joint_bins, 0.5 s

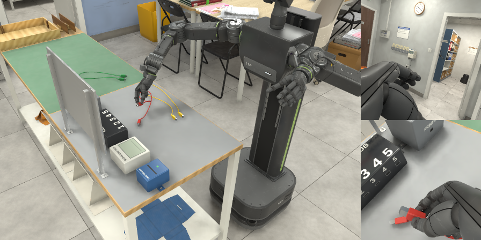R joints 75 61 -84 97 65 -57 130, 601 -279 90, 38 65 -66, 34 -76 -56, 10, tips 14 39 103, 18 61 106, 4 63 106, -8 32 49, -18 31 46. L joints -13 86 40 138 39 -67 120, 487 339 398, 81 -35 -46, -52 -79 -32, 81, tips 13 10 103, 18 -89 104, 3 -89 105, -11 -90 102, -24 -88 86. Torso joints 675. Base. Camera 1230 812 912, -50 -63 -60, -79 62 1

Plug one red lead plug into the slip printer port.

127 126 128 123 130 130 125 0 128 128 128 128 128 128 128 128 128 128 128 128 128 128 128 126 134 125 126 126 130 134 255 128 128 128 128 128 128 128 128 128 128 128 128 128 128 128 128 145 115 128
